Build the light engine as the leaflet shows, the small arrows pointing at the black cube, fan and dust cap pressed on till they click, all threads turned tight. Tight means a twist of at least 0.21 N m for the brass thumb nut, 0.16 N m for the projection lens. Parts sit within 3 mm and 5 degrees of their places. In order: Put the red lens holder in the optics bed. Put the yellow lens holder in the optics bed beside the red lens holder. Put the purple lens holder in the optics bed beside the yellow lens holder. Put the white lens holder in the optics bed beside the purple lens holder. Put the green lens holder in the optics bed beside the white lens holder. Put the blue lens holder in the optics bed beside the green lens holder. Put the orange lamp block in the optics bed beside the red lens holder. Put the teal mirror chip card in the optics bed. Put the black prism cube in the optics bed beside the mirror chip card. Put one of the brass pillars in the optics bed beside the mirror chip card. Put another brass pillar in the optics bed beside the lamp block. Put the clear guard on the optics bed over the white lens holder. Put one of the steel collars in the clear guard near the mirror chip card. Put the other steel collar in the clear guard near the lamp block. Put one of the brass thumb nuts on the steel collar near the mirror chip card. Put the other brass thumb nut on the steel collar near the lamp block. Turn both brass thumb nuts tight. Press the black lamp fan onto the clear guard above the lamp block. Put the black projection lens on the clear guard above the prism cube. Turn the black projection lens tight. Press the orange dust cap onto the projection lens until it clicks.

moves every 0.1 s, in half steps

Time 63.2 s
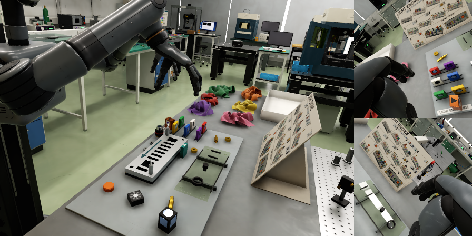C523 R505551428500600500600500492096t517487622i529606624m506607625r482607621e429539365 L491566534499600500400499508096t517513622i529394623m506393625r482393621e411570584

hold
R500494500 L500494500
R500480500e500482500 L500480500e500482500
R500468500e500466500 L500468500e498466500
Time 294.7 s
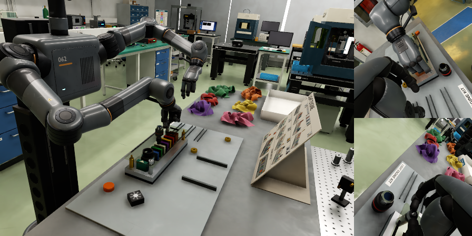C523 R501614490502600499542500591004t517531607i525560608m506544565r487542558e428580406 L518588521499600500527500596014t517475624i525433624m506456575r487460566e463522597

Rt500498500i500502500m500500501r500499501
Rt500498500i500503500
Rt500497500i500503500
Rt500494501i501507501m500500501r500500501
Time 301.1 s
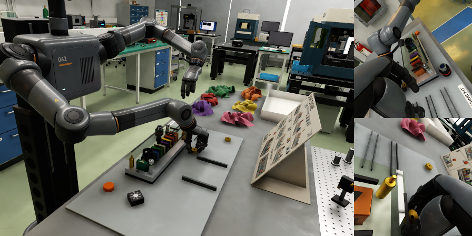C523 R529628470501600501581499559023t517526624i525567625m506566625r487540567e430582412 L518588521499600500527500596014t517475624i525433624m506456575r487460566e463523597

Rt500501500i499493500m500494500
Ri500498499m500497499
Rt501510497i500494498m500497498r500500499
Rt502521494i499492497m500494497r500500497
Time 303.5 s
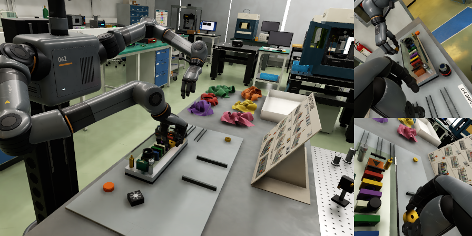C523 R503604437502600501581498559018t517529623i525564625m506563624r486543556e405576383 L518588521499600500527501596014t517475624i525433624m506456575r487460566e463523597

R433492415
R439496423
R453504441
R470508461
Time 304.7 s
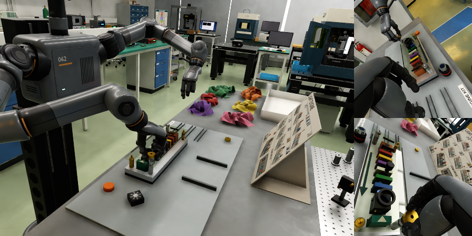C523 R489604419501600501581499559019t517529624i525565625m506563624r486543556e387573375 L518588521499600500527500596014t517475624i525433624m506456575r487460566e463523597

R500502500503500501500
R501502502503500501500
R501502502503500501500e499496498
hold
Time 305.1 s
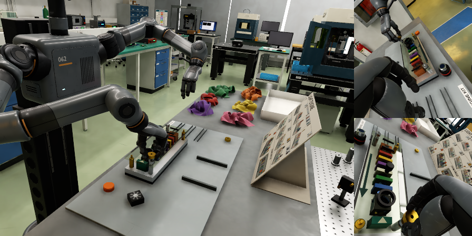C523 R489605419500600503581498559019t517529624i525565625m506563624r486543556e387573375 L518588521499600500527500596014t517475624i525433624m506456575r487460566e463522597

hold
R499500498502500499500
R499502498503500501500
R500506500
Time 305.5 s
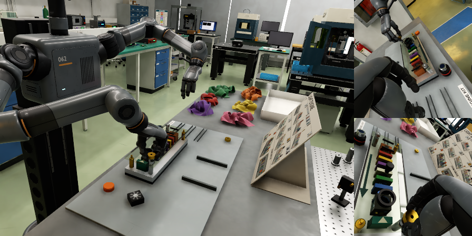C523 R489605419500600504581498559019t517529624i525565625m506563624r486543556e386573375 L518588521499600500527500596014t517475624i525433624m506456575r487460566e463522597

R500508500
R500506500
R500504500
hold
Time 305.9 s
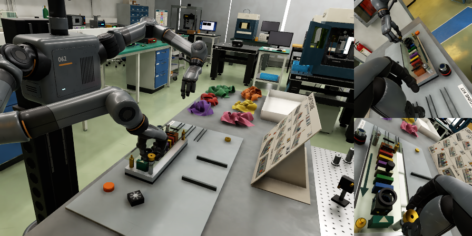C523 R489606419499600504581498559019t517529624i525565625m506563624r486543556e386573376 L518588521499600500527500596014t517475624i525433624m506456575r487460566e463522597

hold
Rt502519494i499487496m500493498
Rt502521493i499486495m500492497
R500502500500504500500t502525492i499485495m500490497
R500502500500520500500t503525491i499484495m500490496
R500502500501542502500t503526491
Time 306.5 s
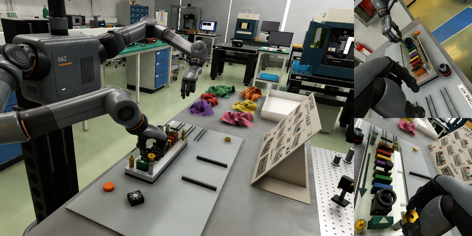C523 R489606419500600504582498557018t517529624i525564625m506562624r486543556e386573376 L518588521499600500527500596014t517475624i525433624m506456575r487460566e463522597

R497504499499566503500
R498504501499584503500
R498504501499592503500
R498504501499592503500
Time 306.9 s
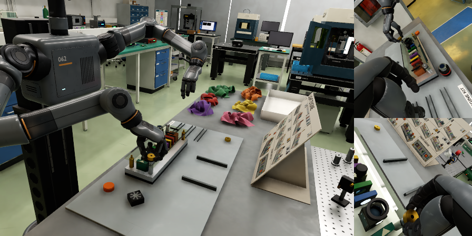C523 R489606419500600505600500501018t516529623i525564625m506563624r486543556e384578377 L518588522499600500527500596014t517475624i525433624m506456575r487460566e463522597

R500504500499592503500
R498502501499594503500
R498502501499594503500
R498504501499590503500t503520494i499488496m500492497
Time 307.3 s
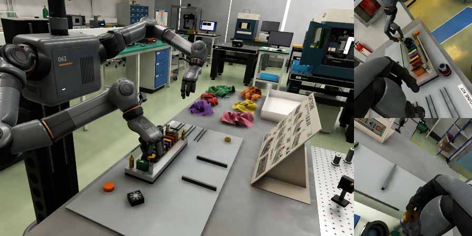C523 R489607419502600505583501444018t516529624i525564625m506563624r486543556e395585384 L518588521499600500527500596014t517475624i525433624m506456575r487460566e463522597

R498504501499574503500t501507498i500496499m500497499
R498504501499556503500t500499500i500501500m500501500
R498504501499532503500t500499500i500501500m500501500
R498502501499512503500t500498500i500502500m500502500
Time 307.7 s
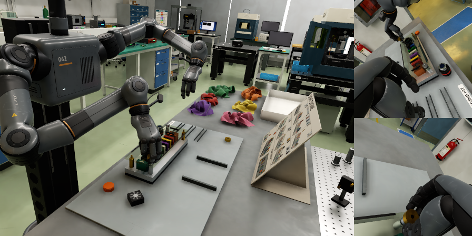C523 R489607419503600504546502411022t516527624i525566625m506564625r486543556e404589392 L518588521499600500527500596014t517475624i525433624m506456575r487460566e463522597

Rt500498500i500502500m500502500
Rt500495500i501506500m500505500r500499502
Rt501494500i501507499m500507500r500499505
Ri500505499r500497506
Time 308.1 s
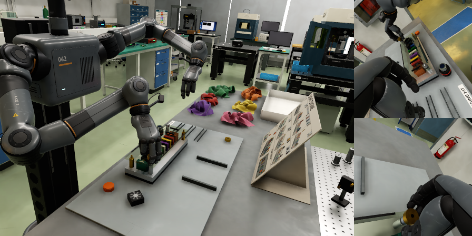C523 R489607419502600504545503411031t516523624i526571625m506569625r487542558e405589392 L518588521499600500527500596014t517475624i525433624m506456575r487460566e463522597

R500500500t501498500i500502500r500498506
Rr500499505
Ri500499500r500500504 L502498495499502498500
L505496482495502494500
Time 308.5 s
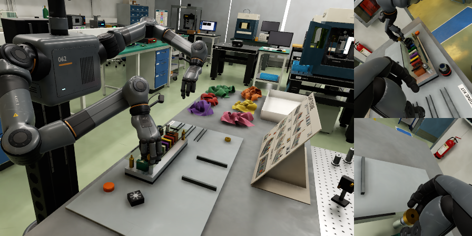C523 R489607419502600504545503411036t517521624i526573625m506572625r487540565e405589392 L518588521500600500527500596014t517475624i525433624m506456575r487460566e463522597

L511494468490504489500
L514492453484506486500
L518490437479506481500
L521486425475504477500
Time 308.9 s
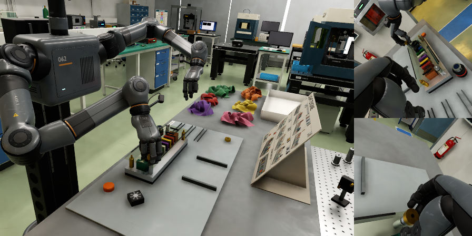C523 R489607419502600504545502411035t517521624i526572625m506572625r487540566e405589392 L521587513508599490531507595014t517475624i525433624m506456575r487460566e465522595

L524480414471504472500
L527476406469502469500e521514488
Re500494496 L527470402468498467500e523522488
L529468401466494468500e525526488
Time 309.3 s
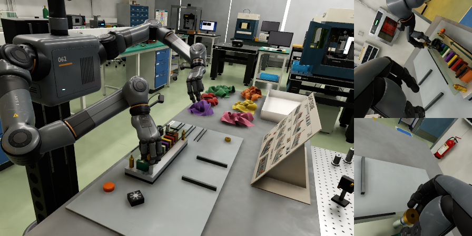C523 R489607419502600504545503411035t517521624i526572625m506572625r487540566e405589392 L527582493527591470536519592014t517475624i525433624m506456575r487460566e470525592

L531466404465490466500e526528485
L532466412468484467500e524534486
L534466425471476470500
L538468441476470474500
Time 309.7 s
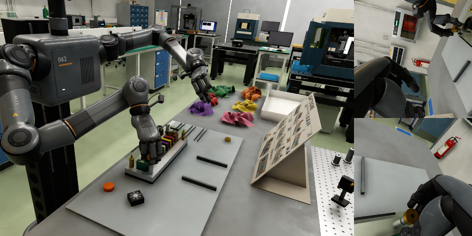C523 R489607419502600504545502411035t517521624i526572625m506572625r487540566e405589392 L536573471553571454532533589014t517475624i525433624m506456575r487460566e476532589

L541474462481464480500
L540482482488458490500e514562493
Re500500500 L539488503493456499500e509566496
Re500504504 L538500522501458511500e504566496
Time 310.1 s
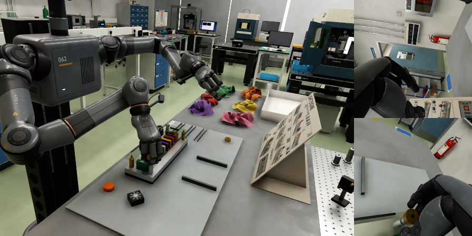C523 R489607419502600504545502411035t517521624i526572625m506572625r487540566e405588391 L545569467569563466509540591014t517475624i525433624m506456575r487460566e479543587

L537500535504460518500e504564494
L529506546504462525500e501560493
L524508553504464531500e497560495
L516510559503470537500e495558494
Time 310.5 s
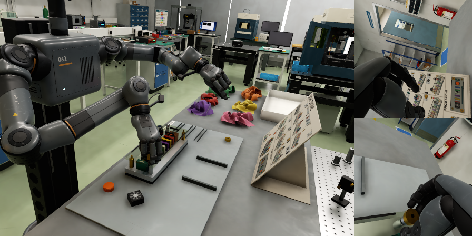C523 R489607419502600504545503411035t517521624i526572625m506572625r487540566e405589392 L552571475565574484480537591014t517475624i525433624m506456575r487460566e479556585

L506514562502476539500e491554496
L499518565503480541500e489550496
L491524567505486542500e487548497
L482528567507492541500e486544498
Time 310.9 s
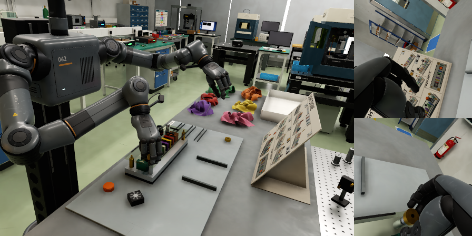C523 R489607419502600504545503411035t517521624i526572625m506572625r487540566e405589392 L551575491539592495455523586014t517475624i525433624m506456575r487460566e477567585

L475532566506496539500e483538502
L472532565506502535500e482532504
L470530562505506533500e482528504
L470526553505506529500e484524504
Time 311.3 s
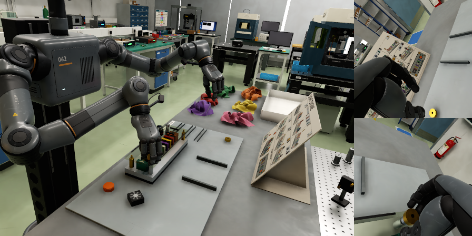C523 R489607419502600504545503411035t517521624i526572625m506572625r487540566e405589392 L545582503517599499452510587014t517475624i525433624m506456575r487460566e473574586

L474520542503506523500e487518504
L480514532502506517500e491512504
L485510523502506513500e495506503
L492504511e497504499
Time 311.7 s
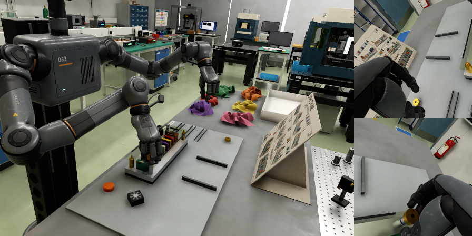C523 R489607419502600504545503411035t517521624i526572625m506572625r487540566e405589392 L540586511502600500455501589014t517475624i525433624m506456575r487460566e470578587

L497502504
hold
hold
hold
Lt500502500i500496501m500500501
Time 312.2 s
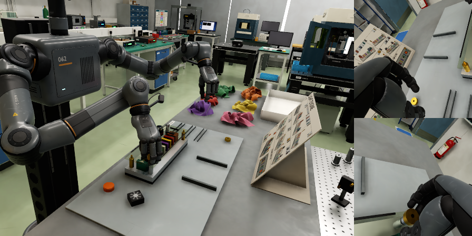C523 R489607419502600504545503411035t517521624i526572625m506572625r487540566e405589392 L539586512500600500456500590014t517475624i525433624m506456575r487460566e470578587

Lt499512502i501485503m500498516
Lt500525501i502476502m500484536
Lt500533498i503468498m500452546
Lt501527496i502478497m500441533
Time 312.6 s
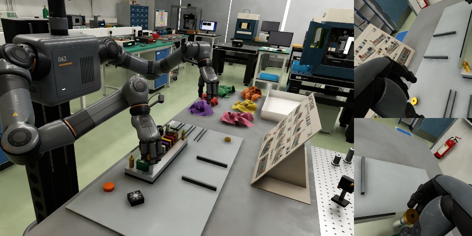C523 R489607419502600504545503411035t517521624i526572625m506572625r487540566e405589392 L539586512500600500456500590069t517502624i528403626m506429619r487460566e470578587

Li502485497m500457514
Lt500507498m500476501
hold
Lt500499501i500501501m500499500
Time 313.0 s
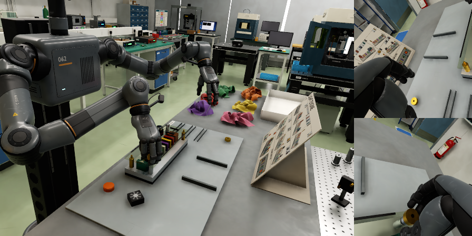C523 R489607419502600504545503411035t517521624i526572625m506572625r487540566e405589392 L539586512500600500456500590096t517513622i529396624m506394625r487460566e470578587

L507508496500506500500t500487502i499506501m500508500
L520524490500512500500t500481502i499511501m500511500
L537542484500520500500t500484501i499513500m500511500
L549556478500528500500t500489500i499511500m500511500
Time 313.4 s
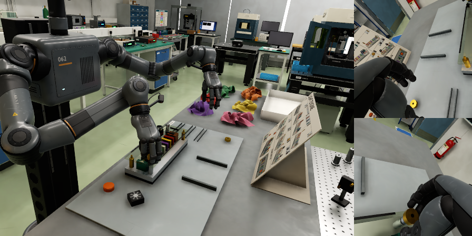C523 R489607419502600504545502411035t517521624i526572625m506572625r487540566e405589392 L543591510500600500464500593074t517496624i528406625m506405625r487460566e472578583

L554564473500532500500t500489500i499510500m500511500
L556568472500534500500i499511500m500512500
L556568474500534500500i499511500m500512500
L558566473500534500500t500497500i499510500m500510500
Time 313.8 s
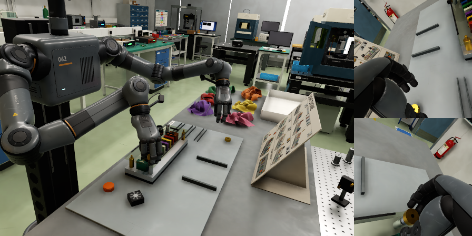C523 R489607419502600504545502411035t517521624i526572625m506572625r487540566e405589392 L557608504499600500491500600048t517486624i526421625m506421625r487460566e481578570

L556566474499532498500t500498500i500505500
L555566475499532498500t500498500i500503500
L545556478499526498500t500497500
L532542484501518497500t500499500i500502500m500502500
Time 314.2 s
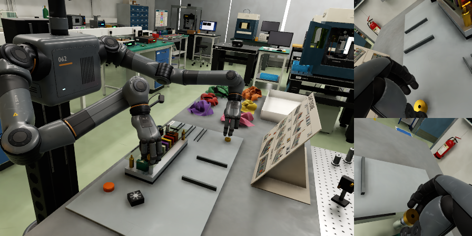C523 R489607419502600504545502411035t517521624i526572625m506572625r487540566e405589392 L567621499499600499513501599042t517483624i526425625m506425625r487460566e490572550

L516526492501510497500t500495499i500503499m500503499r500500498
Lt500498500i500501500m500501500r500500501
L501500502i500499500m500499500r500500501
Lr500500501
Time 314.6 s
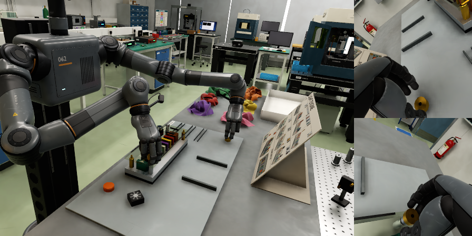C523 R489607419502600504545502411035t517521624i526572625m506572625r487540566e405589392 L569623498499600499516501599038t517481624i526427625m506427625r487460567e492569544

hold
L502504499
L502510499
L502518499
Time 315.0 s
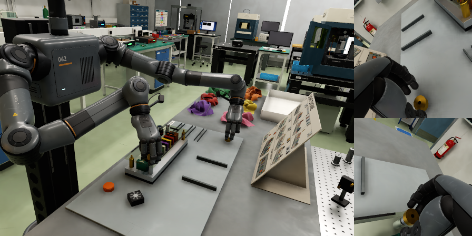C523 R489607419502600504545503411035t517521624i526572625m506572625r487540566e405589392 L569624498500600500516501599039t517481624i526426625m506426625r487460567e492569543

L503524501t500498500i500501500m500501500
L500522500t500496500i500502500
L500518500t500489498i500506499m500505499r500500498
L500510500t500496499i500502499m500502499r500499500
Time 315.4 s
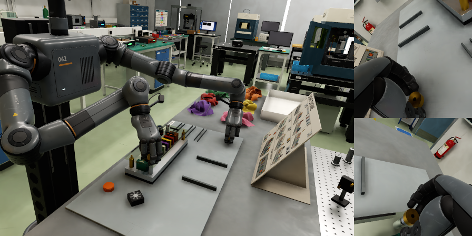C523 R489607419502600504545503411035t517521624i526572625m506572625r487540566e405589392 L569628498499600499516501599033t517477624i526428625m506427625r487460566e492568540

L500504500t500490498i500505499m500506499r500500498
Lt499503501i500499501m500499501r500500501
Lt500499501i500502501m500503501
Lt500505501i500503501m500504501
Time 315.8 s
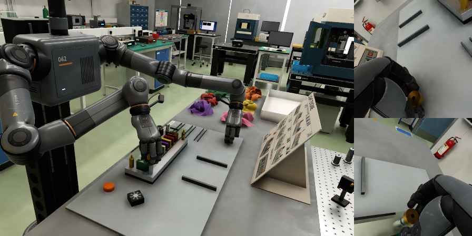C523 R489607419502600504545503411035t517521624i526572625m506572625r487540566e405589392 L569629498500600500516501599027t517474624i526431625m506431625r487460566e492568539

Li499505500m500505500
Li499506500m500506500
Lt500502500i499507500m500506500
Li499506500m500506500
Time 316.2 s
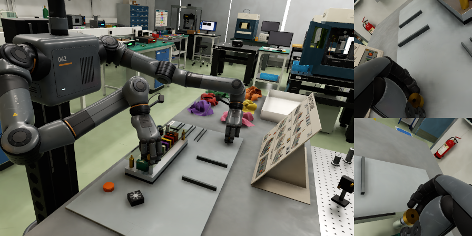C523 R489607419502600504545503411035t517521624i526572625m506572625r487540566e405589392 L569629498500600499516501599024t517477624i525436625m506437625r487460567e492568539

Li499507500m500506500
Li500502499m500506499
Lt500491498i500505498m500502498
Lt501481496i499508497m500505497r500500497
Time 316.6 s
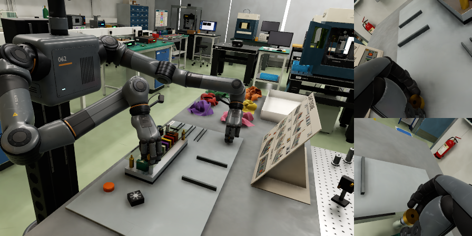C523 R489607419502600504545503411035t517521624i526572625m506572625r487540566e405589392 L569629498500600500516500599021t517478624i525440625m506441625r487460567e492568539

Lt502473492i499511496m500508495
Li499512496m500510495r500500497
Lt503475493i499514495m500511495r500500497
Lt503476493m500512495r500500497
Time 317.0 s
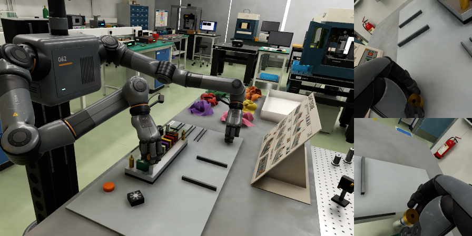C523 R489607419502600504545503411035t517521624i526572625m506572625r487540566e405589392 L569629498500600500516501599018t516475623i525440625m506441624r487460562e492568539

Lr500500497
Lr500500497
hold
Lr500499497
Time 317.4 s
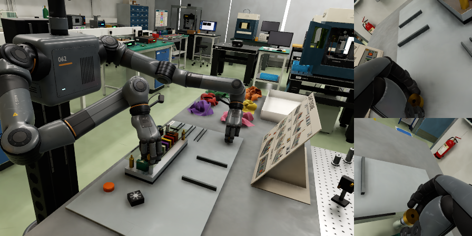C523 R489607419502600504545503411035t517521624i526572625m506572625r487540566e405589392 L569629498500600500516501599018t516475623i525440625m506441625r487460559e492568539

hold
L497492499
L493482499t504476493m500511495r500499499
L477474498
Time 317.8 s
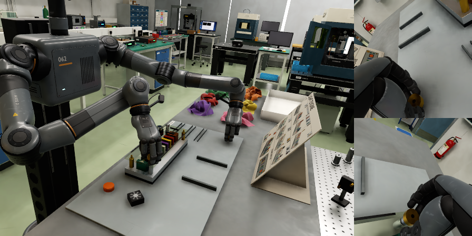C523 R489607419502600504545503411035t517521624i526572625m506572625r487540566e405589392 L569627498500600500516500599018t516475623i525440625m506441625r487459557e491570542

L456468497
L437466494
L420464491
L409466487
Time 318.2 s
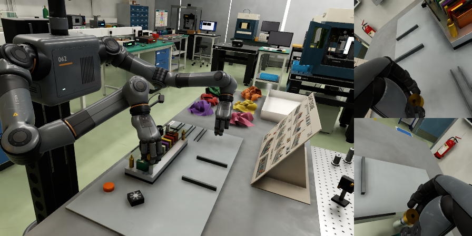C523 R489607419502600504545503411035t517521624i526572625m506572625r487540566e405589392 L556620497500600500515500599018t517475623i525440625m506441625r487458557e484580559

L406466486
L407466488
L408466490e468512552
L407468488
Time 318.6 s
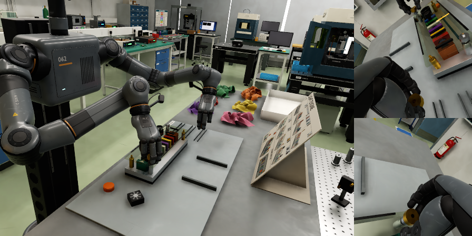C523 R489607419502600504545503411035t517521624i526572625m506572625r487540566e405589392 L533612494501600500515500599018t517475623i525440625m506441625r487458557e476585572

L408468485
L408470485
L406474486
L407480488
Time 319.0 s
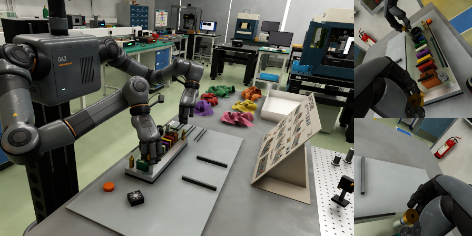C523 R489607419502600504545503411035t517521624i526572625m506572625r487540566e405589392 L516607492500600500515500599018t517475623i525440625m506441625r487458557e469587580

L412486490
L428492491
L452502493501502502500
L472506494
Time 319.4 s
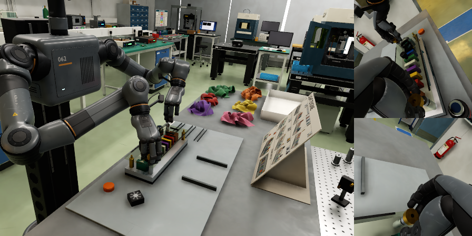C523 R489607419502600504545503411035t517521624i526572625m506572625r487540566e405589392 L500605490500600500516500599018t517475623i525440625m506441625r487458557e464589584

hold
L498500501
hold
hold
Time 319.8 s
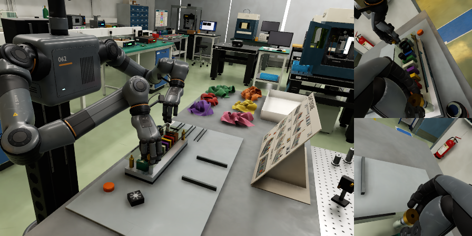C523 R489607419502600504545503411035t517521624i526572625m506572625r487540566e405589392 L499605490500600500516500599018t517475623i525440625m506441625r487458557e464589584

L500500496499500503500
L499502494
L499502494501500502500
L499502494501500502500
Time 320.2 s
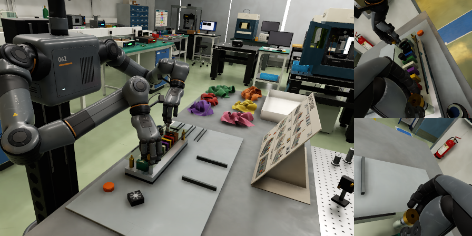C523 R489607419502600504545503411035t517521624i526572625m506572625r487540566e405589392 L499606488498600500516500599018t517475623i525440625m506441625r487458557e464589583

L498500496499500503500
hold
L500500500
Lt502476492r500499500
hold
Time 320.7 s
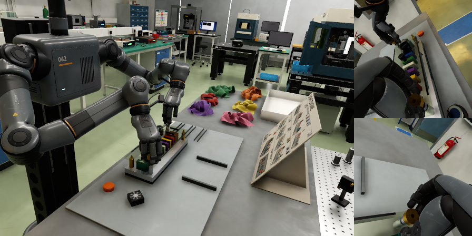C523 R489607419502600504545503411035t517521624i526572625m506572625r487540566e405589392 L499606488497600500516501599018t517475623i525440625m506441625r486458557e465589583

L500502500
hold
L498506501
L497508499499500498500
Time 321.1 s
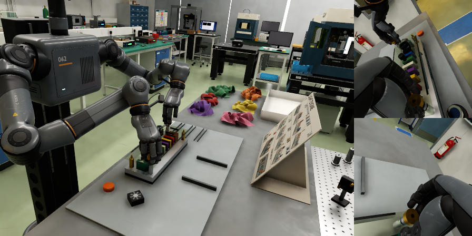C523 R489607419502600504545503411035t517521624i526572625m506572625r487540566e405589392 L499607488497600500516501599018t517475623i525440625m506441625r486457557e464590583

L499506498
L500504500
hold
hold
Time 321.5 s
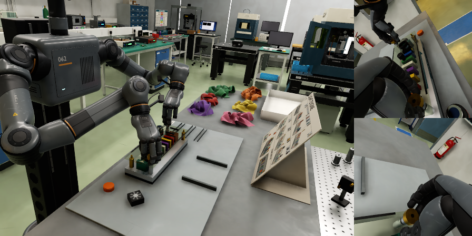C523 R489607419502600504545502411035t517521624i526572625m506572625r487540566e405589392 L499607488498600499516501599018t517475623i525440625m506441625r486457557e464590583

L500502500501520502500t503475492
L500502500501544502500t503474492i499515495m500512495
L500504500500568500500
L498504501500584500500t503473492
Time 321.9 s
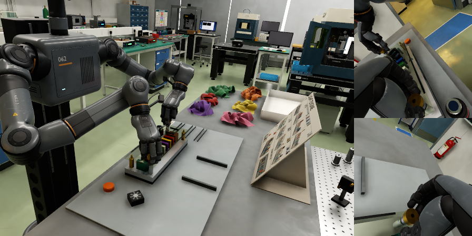C523 R489607419502600504545502411035t517521624i526572625m506572625r487540566e405589392 L498607488497600500537501593018t517475623i525440625m506441625r486457557e469588579

L498504501500592500500
L500504500500592500500e560450455
L500504500500592500500e566422463
L500502500501592502500e563414460
